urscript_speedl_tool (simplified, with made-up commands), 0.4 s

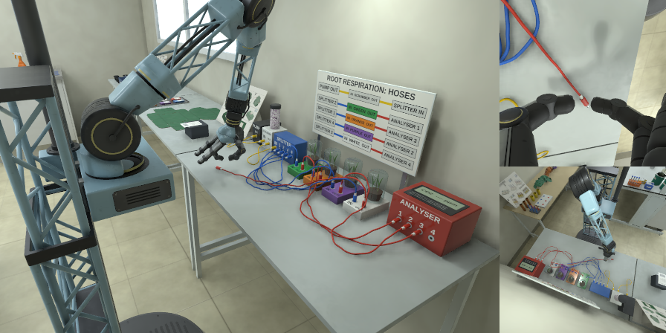R -106 581 1287, -20 97 12, -92 -14 -36, 22, tips 0 -23 158, 30 124 158, 0 22 160, -30 124 157. Base. Camera 659, 0 43 90, 100 0 0

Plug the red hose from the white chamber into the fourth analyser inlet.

speedl(in_tool([-0.107, 0.027, 0.055, 0.04, 0.30, -1.10]), a=5)
rq_move(219)
set_thumb([0.000, 0.000, 0.000])
set_index([0.000, 0.000, 0.000])
set_middle([0.000, 0.000, 0.000])
set_ring([0.000, 0.000, 0.000])
set_base([0.000, 0.000, 0.000])
